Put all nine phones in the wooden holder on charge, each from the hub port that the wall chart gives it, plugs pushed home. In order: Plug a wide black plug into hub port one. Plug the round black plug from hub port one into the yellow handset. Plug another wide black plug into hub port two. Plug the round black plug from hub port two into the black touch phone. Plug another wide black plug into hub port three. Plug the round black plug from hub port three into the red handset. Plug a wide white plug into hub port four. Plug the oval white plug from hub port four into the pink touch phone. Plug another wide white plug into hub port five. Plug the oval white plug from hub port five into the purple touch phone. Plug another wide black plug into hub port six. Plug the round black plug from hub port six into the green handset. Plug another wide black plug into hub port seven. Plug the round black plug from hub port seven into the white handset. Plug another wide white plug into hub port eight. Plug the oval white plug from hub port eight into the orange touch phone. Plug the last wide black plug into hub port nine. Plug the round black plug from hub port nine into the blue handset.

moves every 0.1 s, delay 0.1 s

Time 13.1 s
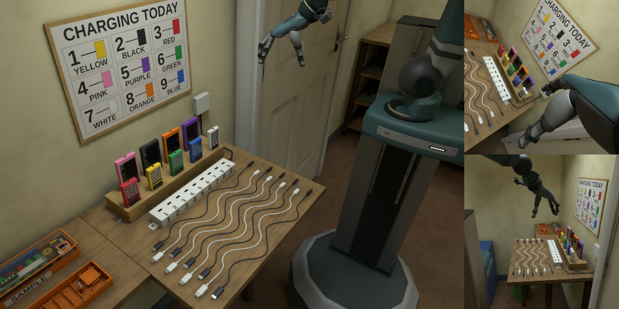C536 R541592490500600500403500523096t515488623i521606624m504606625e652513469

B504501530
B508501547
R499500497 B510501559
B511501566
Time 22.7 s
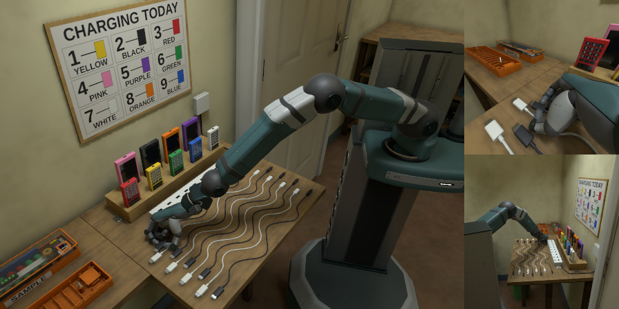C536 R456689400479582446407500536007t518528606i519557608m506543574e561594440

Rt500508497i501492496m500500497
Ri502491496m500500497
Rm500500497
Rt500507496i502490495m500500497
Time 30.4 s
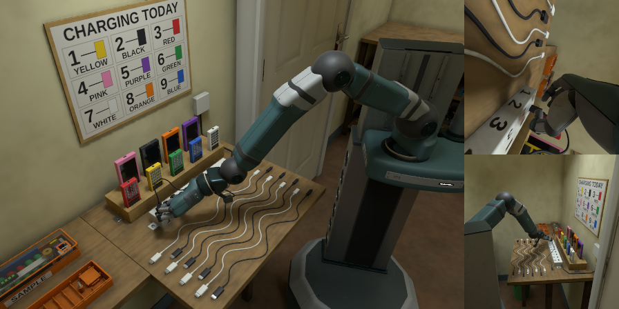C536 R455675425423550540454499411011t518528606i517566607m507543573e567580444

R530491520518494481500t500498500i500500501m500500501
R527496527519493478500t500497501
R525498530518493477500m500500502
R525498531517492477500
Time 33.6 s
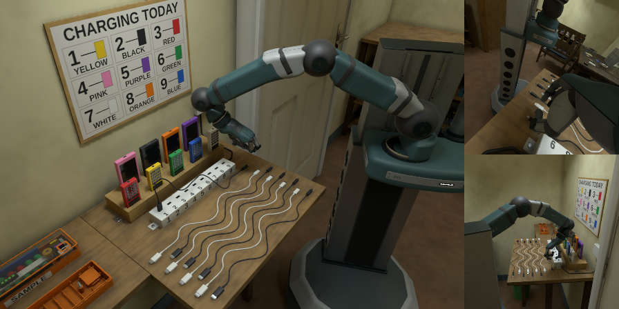C536 R517669488515595528585502447011t517528606i518566608m506543574e563584473

R501508501
hold
hold
hold
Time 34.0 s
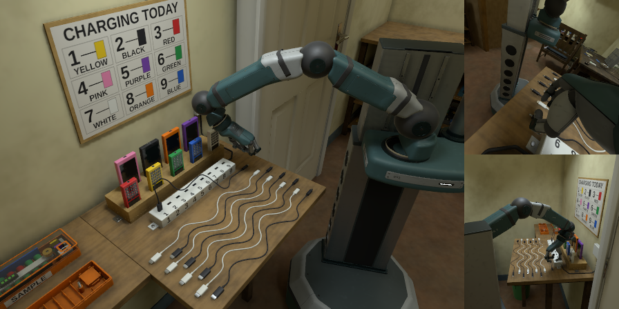C536 R517673489515595527585501447011t517528606i518566608m506543574e562585474

R491495486502499499500i500499500
R482490472504498498500
R476488462505497497500
R475489462505497497500
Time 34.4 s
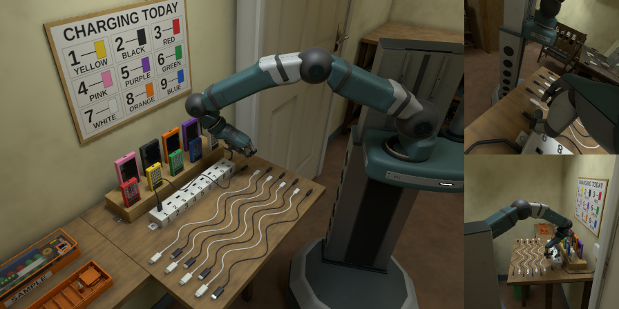C536 R512670481517594531586502449011t517528606i518566608m506543574e561588470

R483499474504499498500
R492510487503500499500
R499514498
R502513503500501500500
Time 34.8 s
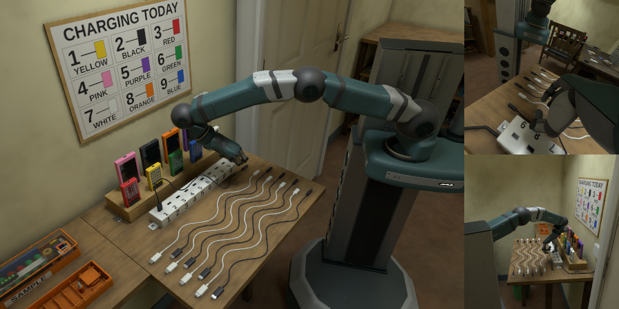C536 R506670472519591536587502451011t517528606i518565608m506543574e556598463

hold
R501503502
hold
R500500500
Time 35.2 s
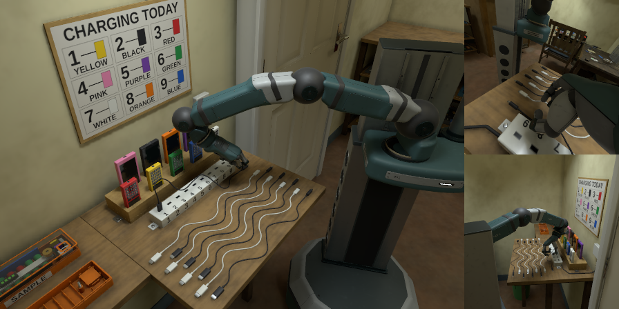C536 R507673473519591536587502450011t517528606i518565608m506543574e556599464

R501501502
R507507512499502500500
R515515524498503500500
R518519530497504500500
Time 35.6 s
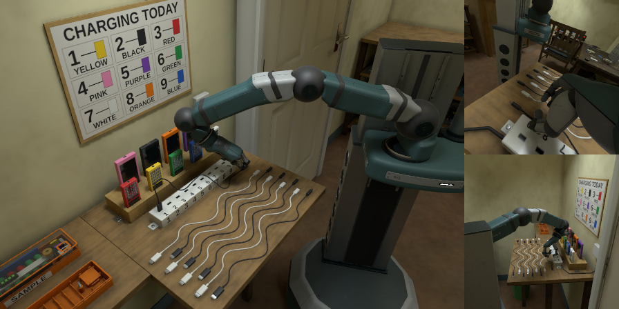C536 R509675476519592535586502449011t517528606i518565608m506543574e556599465

R518521528497504500500
R511521518
R505521507
R501517501
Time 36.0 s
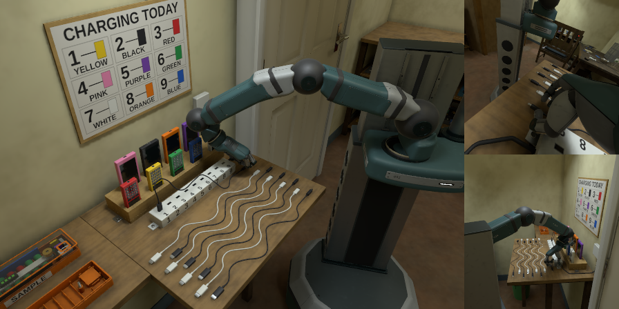C536 R515684486521593531583500445011t517528606i518565608m506543574e557596472

R500513499
R500509499
R500506499
R499504499
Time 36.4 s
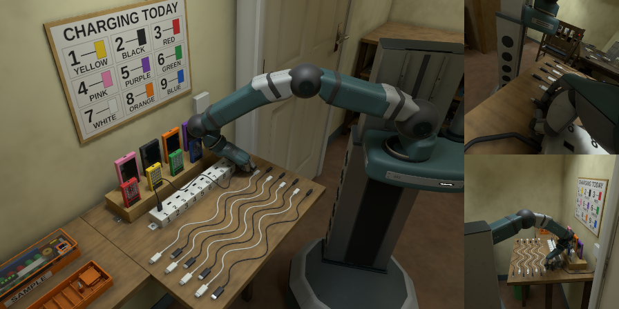C536 R515689486521593531583500445011t518528606i518565608m506543574e556600473

Rt499501500
hold
R500502498500500499500t498500500
hold
hold
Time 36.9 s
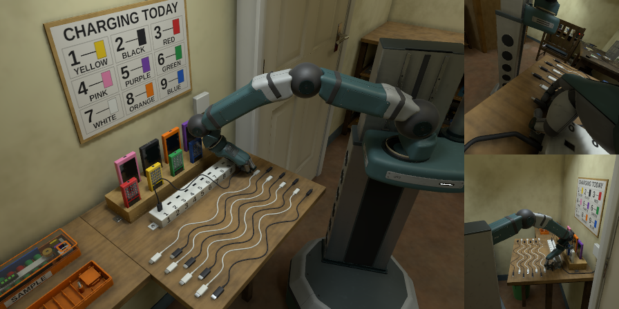C536 R515689486520593531583501445010t519529606i518565608m506543574e556599473

Rt498505500i500495500
Rt499505500
Ri500495500
Ri501495500
Rt499502500i501495500
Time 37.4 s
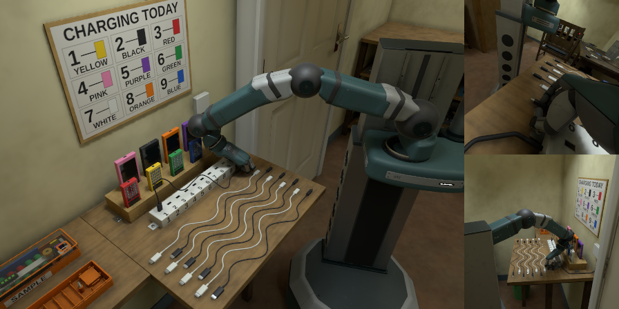C536 R515689486520593531583501444005t519532607i518561608m506543574e556599473

R500502498t499502500i501495500
Rt498503500i500495500
Rt499500500i499500500
Rt499502498i500498498
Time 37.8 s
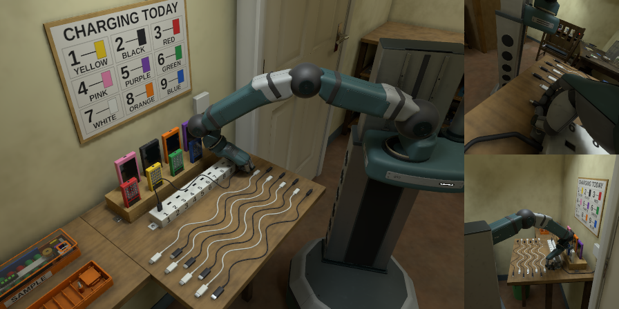C536 R515689486520593531583501444000t519534607i519556608m506543574e556600473

Rt500505497i501495497m500500497
Rt500507496i502493496
Rm500500497
Rt500508497i501492497m500500497
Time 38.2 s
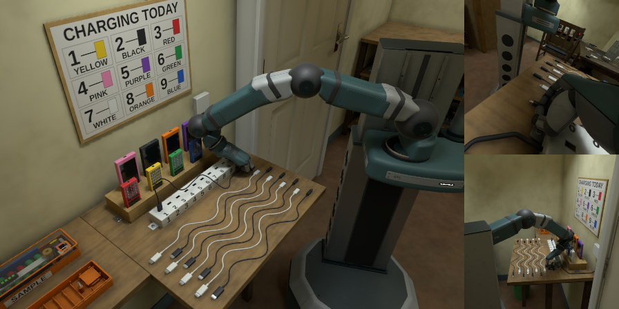C536 R515690486520593531583501445000t519535606i519555607m506543572e556600473

Rm500500497
Ri501492496m500500497
R499501498m500500497
R499496498
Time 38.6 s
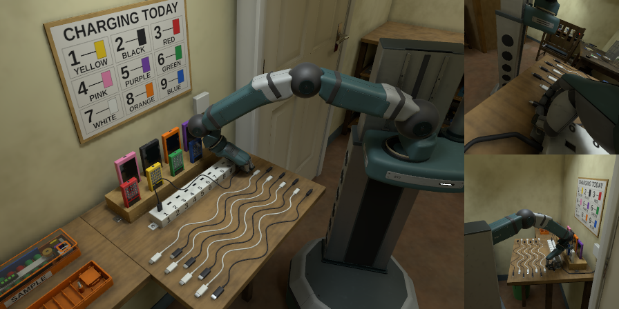C536 R515690486520593531583501445000t518535606i519554608m507543568e556600473

R500490498m500500497
R500483498
R499478498501500501500t501506497i500495497m500501497
R493475495503502506500t500503498i499497498
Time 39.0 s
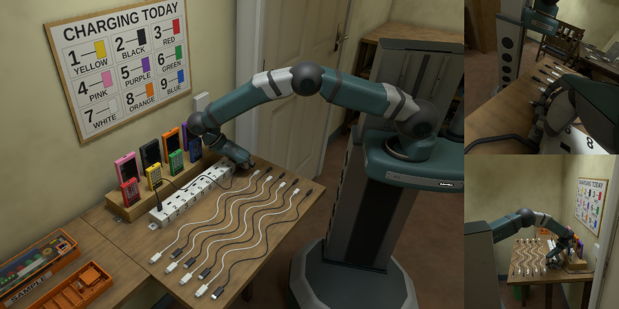C536 R515686486521593531583500445000t518535606i520554608m506543565e557597472

R487474490506503512500m500501499
R480476485509505519500t501503498
R476480482509508524500
R474482482508509526500t501504498i501496498
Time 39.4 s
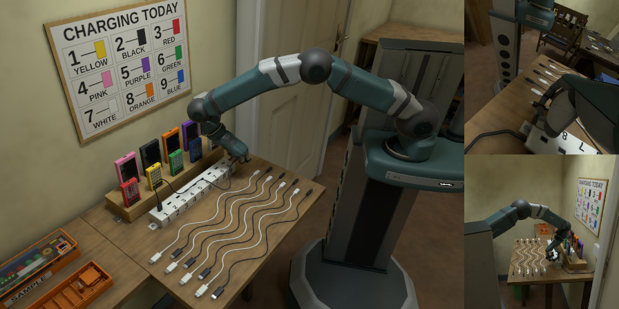C536 R509676482507592538579518442000t518535606i519555608m507544563e561586469

R473482482507510526500t501505498
R473482483505511527500t501506497i501495497
R473482483503511527500t501507497i501494497
R474483483501511527500t501508496i501493496
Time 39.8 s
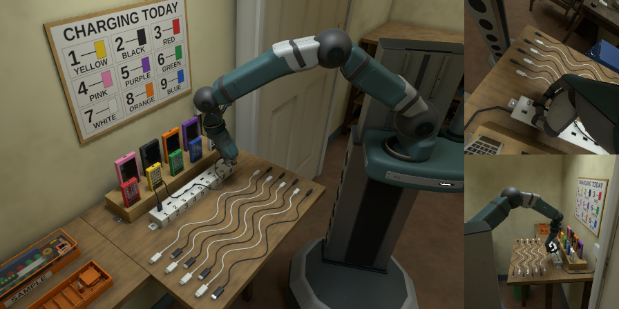C536 R497668474479585549556551435000t518535606i519554608m506545563e569573464

R473483482499511527500i501492496
R473483482498511527500t501508496m500501499
R472483482496511527500
R473484481494511527500
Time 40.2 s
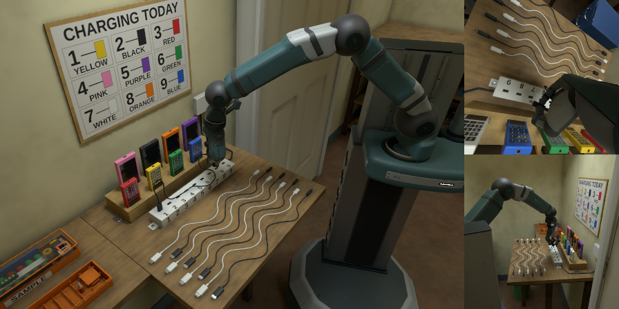C536 R484660467457573554522566428000t518535606i519554608m507545563e577564461

R473484481492511526500
R473484481491510526500
R472484481490509526500
R473485481489508526500
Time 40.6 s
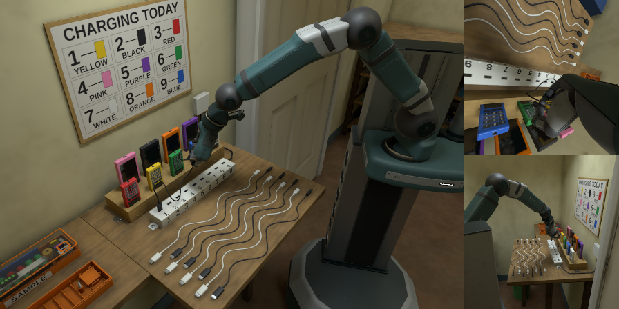C536 R472653460441559555485559421000t518535606i519554608m506545562e581560458

R473485481487508526500
R473485481486507525500
R473486482486505524500
R474488484486504523500
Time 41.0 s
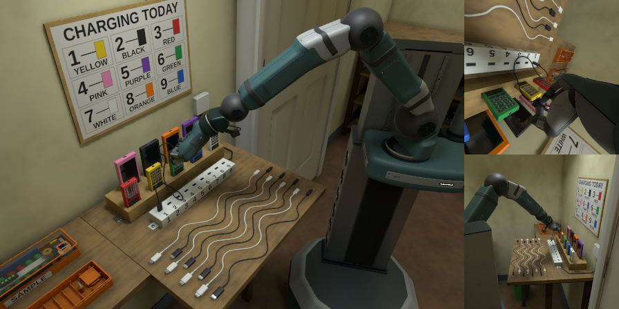C536 R460645453428545553458533415000t518535606i519554608m506545562e581561456

R475490487487503521500
R478497493490502515500
R481504499494502510500
R486508503497501505500t501507497i501494497
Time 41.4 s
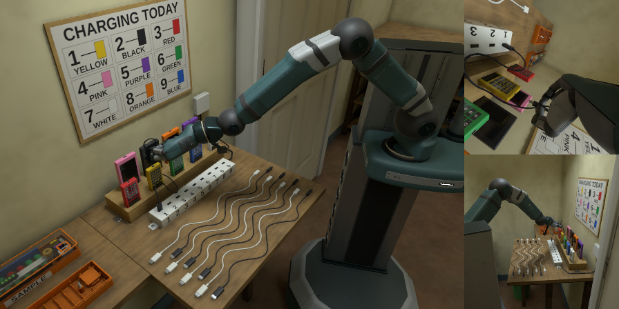C536 R449641448420533550448503415000t518535606i519554608m506545562e575566455

R490508504499501502500t501506497i501495497
R495505503t501503498i501497498
Rm500500501
hold
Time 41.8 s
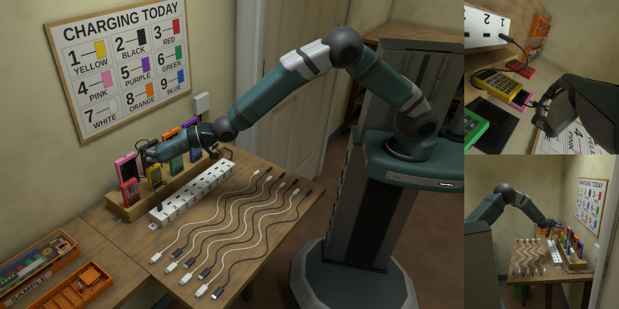C536 R445643449420531551446499416000t519535606i519554608m506545562e571571455

Rt500504499m500499501
R500501500
R500505500498501497500
R501509500496501495500
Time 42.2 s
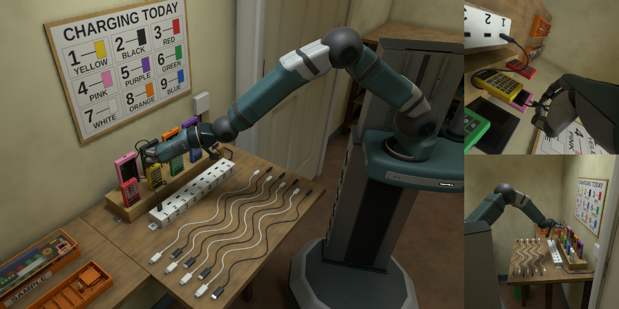C536 R445644449420531551446499416000t519535606i519554608m507545563e571571455

R501511500496501496500
R500510500
R500508500
R500507500
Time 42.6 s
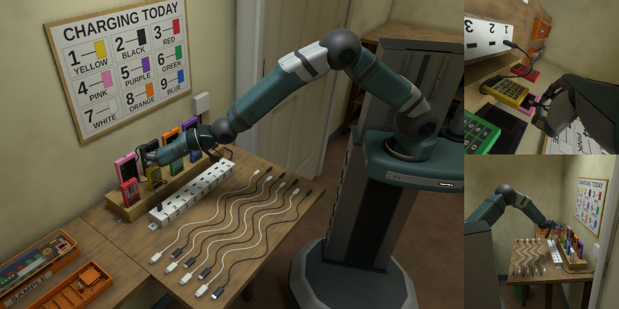C536 R445648449422537550445498417000t518535606i519554608m507545563e570572455

R500506500
R500504499
R500504500
R500504500
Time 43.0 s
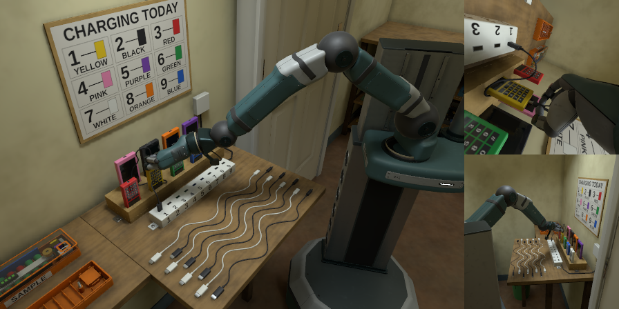C536 R445650449422537550445498416000t518535606i519554608m507545563e569573455

Rt501504498
Rt501505498i500495498
Rt502506497i501494497
Rt502507497
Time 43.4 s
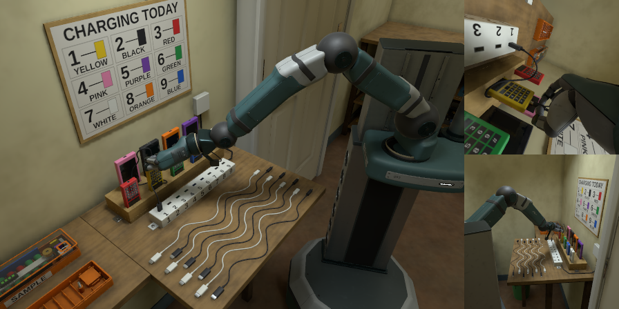C536 R445651449422537550445498416000t518535606i519555608m507545563e569574455

Rt502509495i502491495
Rt503516491i503486490
Rt503519488i504482487
R500505501
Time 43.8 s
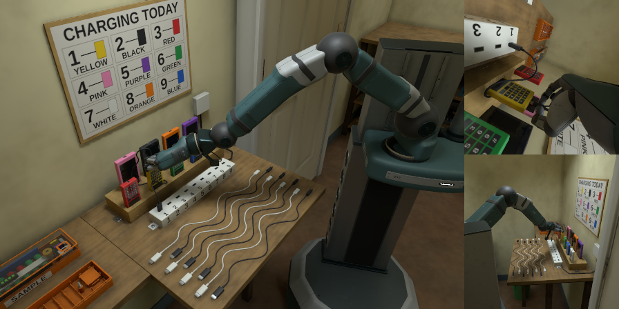C536 R445651449422537550445498416000t519535606i520555608m507545563e569574455

R500508501t503520488
R501511501
R501512501i504481487m500501499
R500511502500500499500
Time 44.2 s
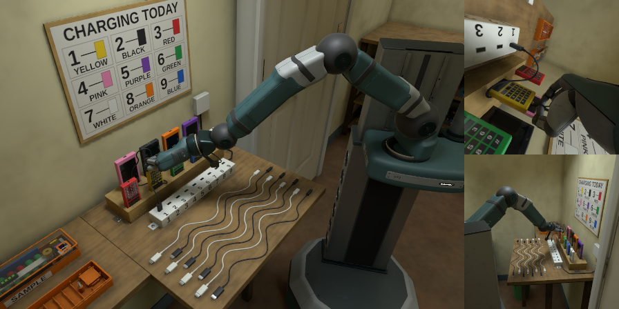C536 R445652449422537550445497417000t518536606i519555608m507545563e568574455

R500510502
hold
hold
R501506501
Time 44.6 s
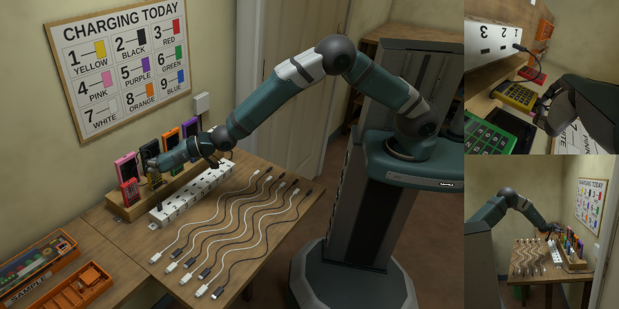C536 R445653449422537550445497417000t517537606i519555608m506546562e568575455

hold
Rt504514492i503485490
R500504501t501505498i501494497
R500502501t500499500i500501500
Rt500497500i500503500
Rt500495500i500505500
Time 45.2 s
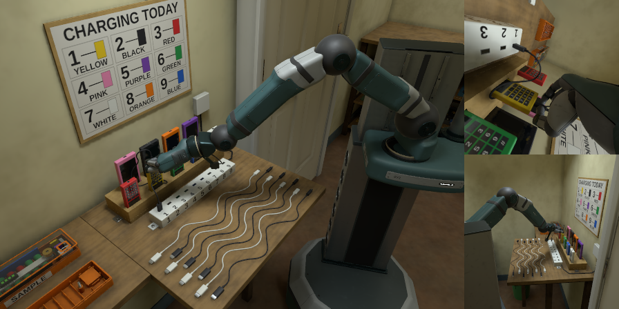C536 R445653449422537550445497417000t517536606i519555608m506546562e568575455

Rt500491502i499509499m500499505
Rt501496500m500499506
Ri499504500m500500506
Rm500500506
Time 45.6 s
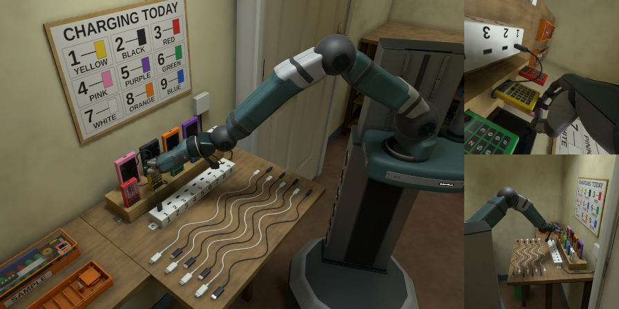C536 R445654450422537551445498417010t517529607i518564608m507544566e568575455

Rt500501500i500499500m500499505
R502498499t499495501i499504500m500499504
R512492491500498500500m500499503
R522486483499497499500t499496500
